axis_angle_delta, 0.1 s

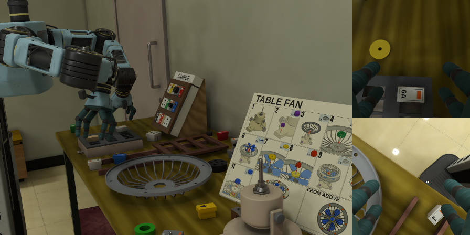R 262 -196 144, -25 -30 -92, -77 64 0, 81, tips 19 -48 131, 19 49 131, -19 49 131, -19 -49 131. L 345 222 103, -17 56 -81, 96 29 0, 77, tips 19 47 131, 19 -47 131, -19 -46 131, -19 46 131. Base. Camera 343 -1472 481, 14 96 -23, 99 -16 -6

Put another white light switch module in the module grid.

right position: -0.9 4.7 -4.4; rotation: -0.13 0.06 0.99 22.2; gripper: 6.6; thumb: 0.0 0.9 0.0; index: 0.0 -1.2 0.0; middle: 0.0 -1.2 0.0; ring: 0.0 1.2 0.0
left position: -2.3 3.4 3.3; rotation: -0.36 -0.17 0.92 20.3; gripper: 7.8; thumb: 0.0 0.0 0.0; index: 0.0 0.0 0.0; middle: 0.0 0.0 0.0; ring: 0.0 0.0 0.0
